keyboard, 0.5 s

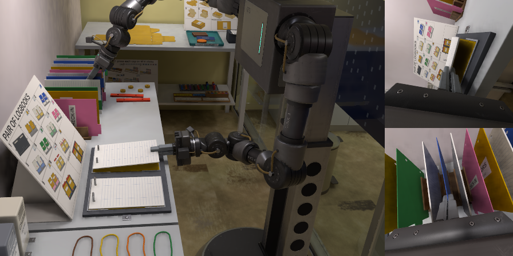R -382 621 1603, -57 82 -7, -12 0 99, 1. L -93 724 1233, -99 8 -14, 8 100 1, 2. Base. Camera 1616, 2 46 89, 100 -5 0

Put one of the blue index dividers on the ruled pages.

R> x1 L> d1 f5 x2
